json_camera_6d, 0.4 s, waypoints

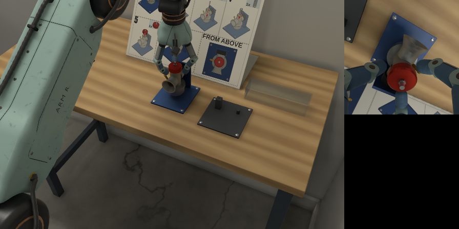R 9 -138 1008, 3 70 72, -88 -32 35, 46, tips 0 -31 147, 27 15 147, -27 15 147. Base. Camera 1556, -3 -70 -71
{"arm": {"position": [0.009, -0.138, 1.008], "rotation": [-0.472, 0.641, -0.605, -0.881, -0.319, 0.349], "gripper": 0.046, "thumb": [0.000, -0.031, 0.147], "index": [0.027, 0.015, 0.147], "middle": [-0.027, 0.015, 0.147]}, "base": [0.000, 0.000, 0.000]}

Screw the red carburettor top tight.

{"arm": {"position": [0.009, -0.138, 1.008], "rotation": [-0.385, 0.669, -0.636, -0.922, -0.257, 0.289], "gripper": 0.044, "thumb": [0.000, -0.028, 0.147], "index": [0.024, 0.014, 0.147], "middle": [-0.025, 0.014, 0.147]}, "base": [0.000, 0.000, 0.000]}
